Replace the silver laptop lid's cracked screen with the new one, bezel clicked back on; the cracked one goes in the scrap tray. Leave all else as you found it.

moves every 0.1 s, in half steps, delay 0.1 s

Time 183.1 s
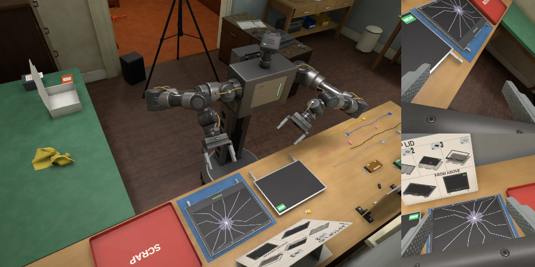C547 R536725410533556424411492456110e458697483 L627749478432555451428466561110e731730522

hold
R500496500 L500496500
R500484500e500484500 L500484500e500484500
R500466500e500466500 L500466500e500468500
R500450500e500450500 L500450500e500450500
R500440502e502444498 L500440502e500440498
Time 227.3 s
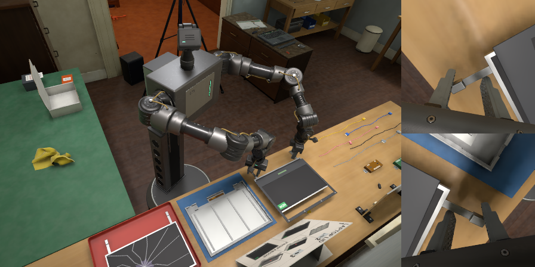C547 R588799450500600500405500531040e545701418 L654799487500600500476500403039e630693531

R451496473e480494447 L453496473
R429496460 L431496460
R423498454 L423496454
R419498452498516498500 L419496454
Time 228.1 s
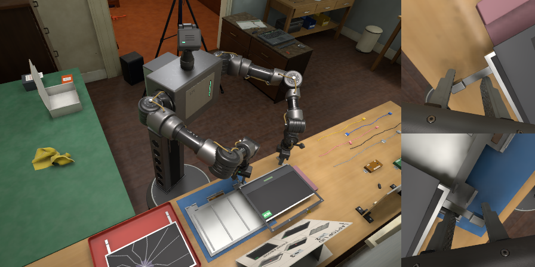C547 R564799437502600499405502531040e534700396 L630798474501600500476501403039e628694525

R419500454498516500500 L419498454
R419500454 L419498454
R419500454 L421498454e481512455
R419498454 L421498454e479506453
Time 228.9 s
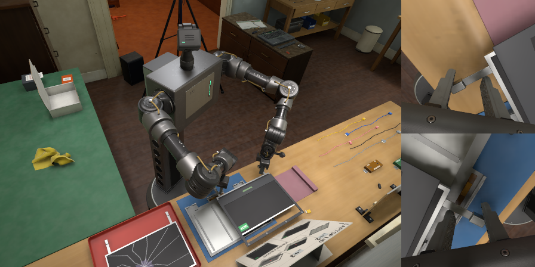C547 R534799420502600498405503531040e513700374 L600798457501600500476500403039e620697506

R419498454498516500500e429496458 L421498454
R419500454e423496458 L421498454494480498500
R419500452e415494458 L421498454
R419500454498522500500 L421498454
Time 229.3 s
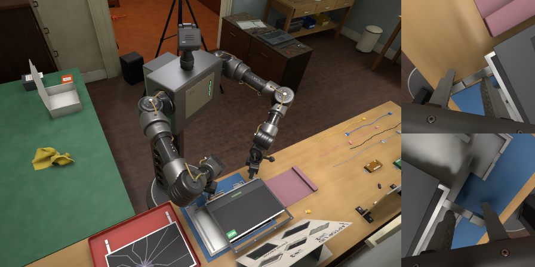C547 R518799412502600497405503531040e498700366 L584799449501600499477499403039e612699496

R419500456498526500500 L423500452494482498500
R429508462 L433508460
R447514467 L447514469
R469512481 L470512483
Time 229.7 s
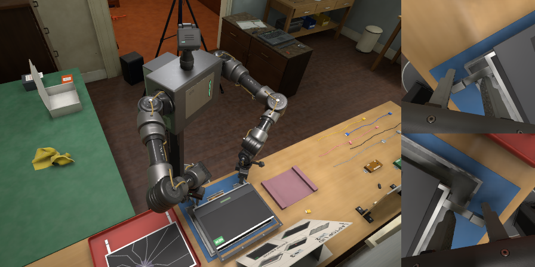C547 R504800405502600497405503532040e481700359 L570800441501600499476499403039e603701485

hold
R500500498
hold
hold
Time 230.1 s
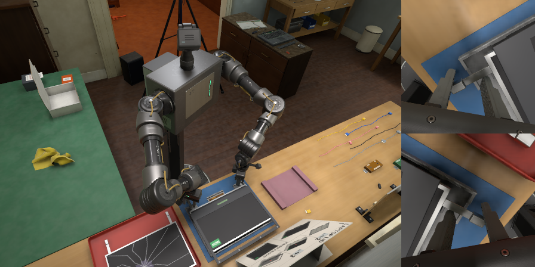C547 R502801403502600497405503531040e475701358 L568801440501600498476499403039e600703483

R500510498500524500500 L502508498
R500522498502524502500 L504520496496482498500
R500528498 L504526498
R500524498 L502524498496482500500
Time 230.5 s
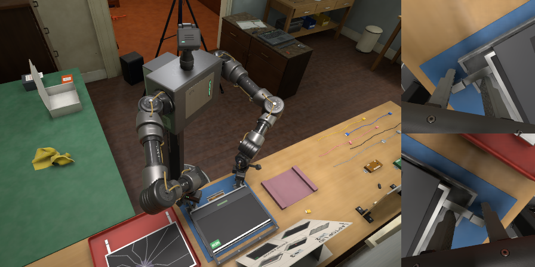C547 R502804403501600498405502532040e475703358 L568804439501600499476499403039e599705483

R500516498 L500514500
L500506502
hold
hold
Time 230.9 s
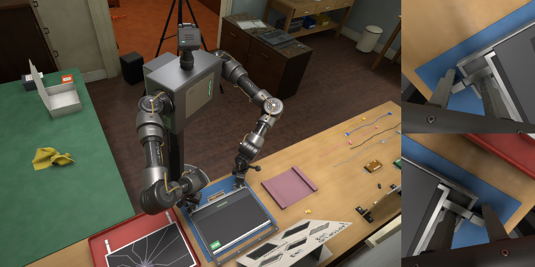C547 R502806403502600497405503532040e474705359 L568806439501600497476498403039e599707483

R500500498502518502509 L500500500500488500509
R500500498502512502500 L500500500500492500500
R500500500502510502500 L500500500500494500500
R498500500502496500510 L500500500502500500510
R498500502502496500504 L500500500502500500506
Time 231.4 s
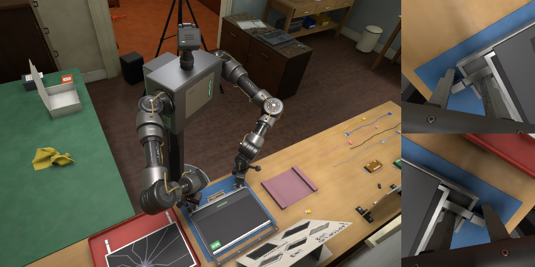C547 R502806403501600497406502534042e474705359 L568806439501600497476497403040e599707483

R500496500500498500497 L500496500
R500474502 L500474502500498500500
R500450502500502500515e512458496 L502450500498502498497e510458498
R508440502500508500500e516448494 L510438488494510494500
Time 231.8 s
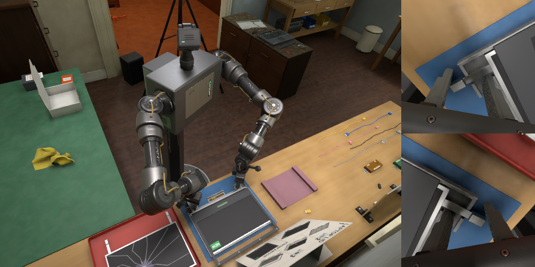C547 R502805403502600498405502532049e474704358 L568805439501600498476498403046e599706483

R514448498500516500500e518454497 L521446473490520488497
R524470493500522502500e518474497 L531468459485526482500
R528488489502524502500e514486502 L539486451483530478497
R532500489502526500500 L541496447483532476500
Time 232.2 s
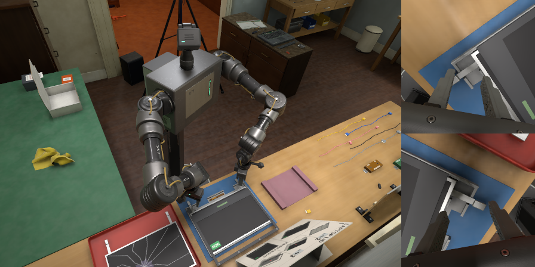C547 R504796402502600498408503540061e476696358 L571795435507599491466494406040e600697482

R532502489500526500500 L542496445481534477497
R532502491500528500500 L540496445481534479500
R530502489500528500500 L541494447481534479497
R530502489500526500500 L539496447481534479500
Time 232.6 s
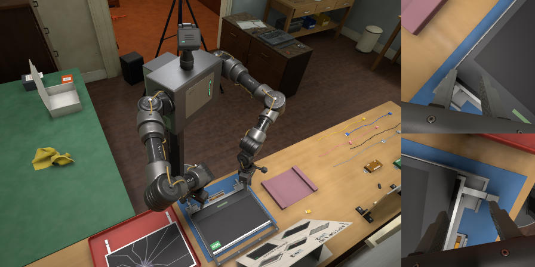C547 R510796400501600498417502555061e479695358 L579794425518596477446491417034e599695481

R530502489500526500500 L539496447481534477497
R530502489500526500500 L537496447481532477500
R530500491500528498500 L537494447479534479497
R530502491500528498500 L537494447479534479500e516518518
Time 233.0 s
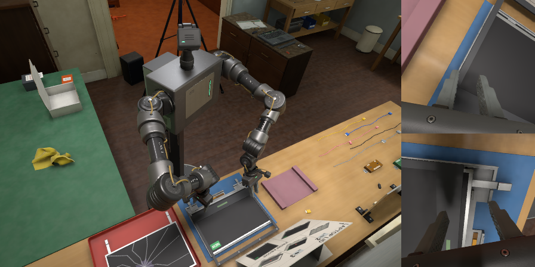C547 R516796398500600498427502569061e482695359 L586794414525589462428491432028e599694481

R530502491502526500500 L539494447479534479497
R532502489502526500500 L537496447481532479500e517524520
R530500489500524500500 L535494449481532479497e517520520
R524500491500522500500 L529494457484528482500e517528522
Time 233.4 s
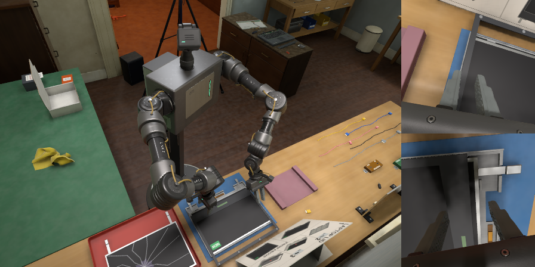C547 R521797396501600499441501580061e484696360 L593793404526580446413495450022e601697483

R518500493500518500500 L523496467488522486497e517530524
R512500496 L513496482492512492500
L506498492496506496497
hold
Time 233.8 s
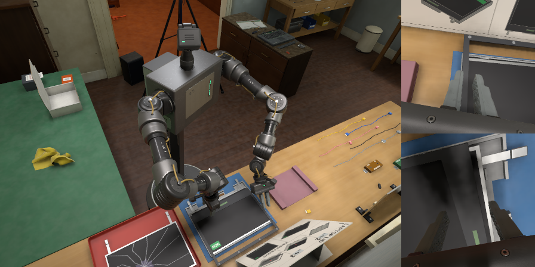C547 R525797395500600499451501587061e486696360 L597792397525573436407500464016e604702487

L500500500498500500497
hold
L500500502500500500497
hold
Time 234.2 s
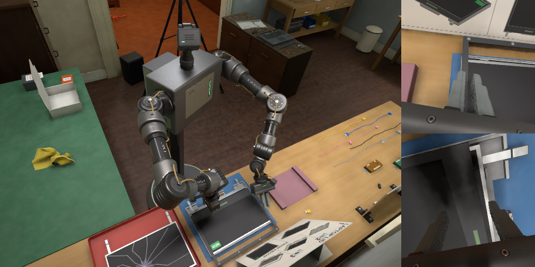C547 R525797395501600499451501587061e486696360 L597792397525572435407500464010e604702487

R500500502 L500498500500500500495
R502512502 L498500498
R504526502500502500500 L500502498
R502536502 L502508494
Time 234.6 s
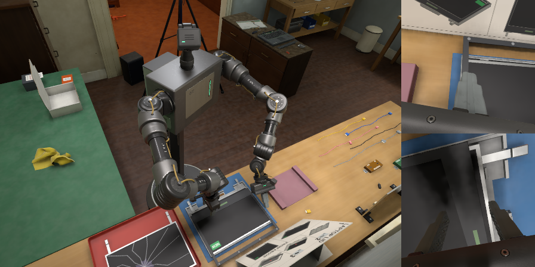C547 R525797395501600499451501587061e487696360 L597792397525572435407500464000e604702487

R502536500500500500460 L506512490
R500526500500500500460 L508516484502500500500
R500512500500500498460 L506516484
L504512488
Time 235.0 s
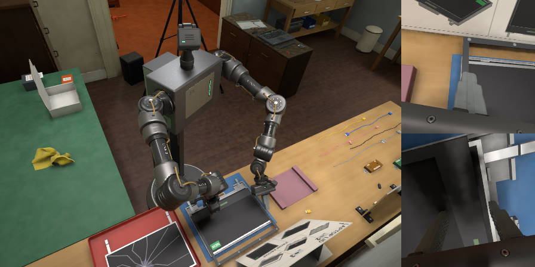C547 R526804395500600499451501587060e488701361 L598794395525572435407500464000e603704486

R500500500500500500460
R500500500500500500490 L502500500
R500500500500500500490e504494500
R500500500500500500490
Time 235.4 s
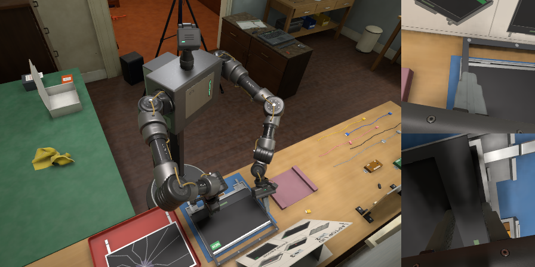C547 R526804395501600499451501587041e487701361 L599795394525572436407500464000e601705485

hold
hold
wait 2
R489492518 L500502500
R479484539 L502502498
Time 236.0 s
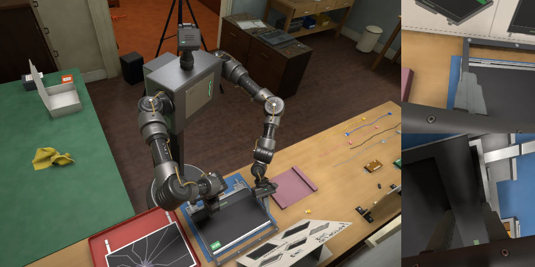C547 R526804395501600499451501587041e488700361 L599795394525572436407500464000e601705485

R470484555 L502504496
R472492555502502502500 L502504496e500512506
R479502541 Le502516508
R489508520
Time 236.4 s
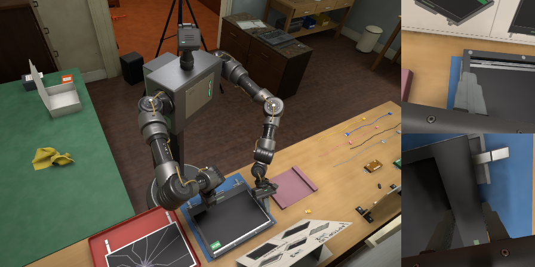C547 R521802403501600499452501588041e489701362 L599796393525572436407500464000e601707485

R496512506
R498512502
R500508500
R498504500
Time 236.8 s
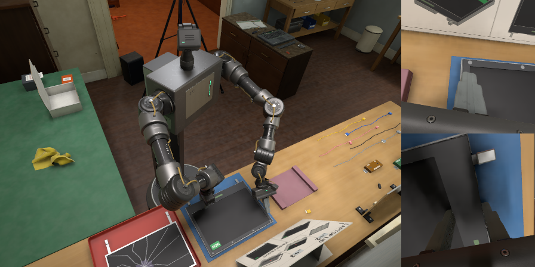C547 R520804406500600500452500588041e490703363 L599796393525572436407500464000e601708486

hold
hold
R498504500 L498514500
R498506500 L498528502498500502500
